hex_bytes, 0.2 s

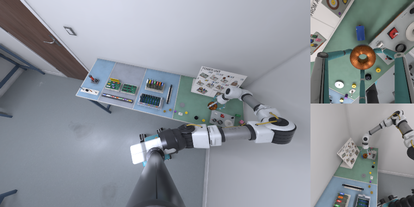R 564 976 351, 0 100 0, -11 0 -99, 76, tips 0 -42 198, 39 24 199, -38 23 199. Base. Camera 1926, -1 93 36, 100 1 0

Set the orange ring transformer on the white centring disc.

9CC9767C9800800800A6F800800800800800800800800800800800800
